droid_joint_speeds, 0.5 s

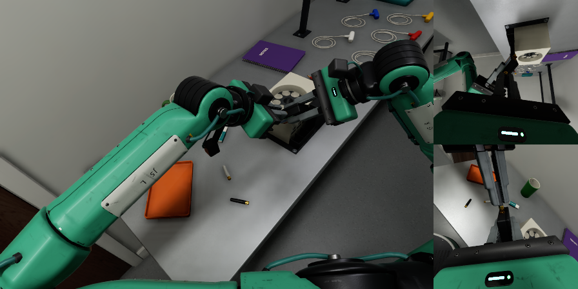R joints 50 -9 -47 110 -136 90 -30, 472 224 190, 22 75 -63, 88 13 46, 21. L joints 4 91 9 136 -69 48 156, 446 263 224, 43 -66 -62, 88 45 14, 8. Torso joints 474. Camera 65 348 616, 62 9 -78, -1 -99 -13

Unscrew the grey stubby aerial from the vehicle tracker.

[0.00, 0.00, 0.00, 0.00, 0.00, 0.00, 0.00, 1.00, -0.04, 0.11, -0.01, 0.00, 0.05, -0.09, -0.07, 0.83, 0.000]
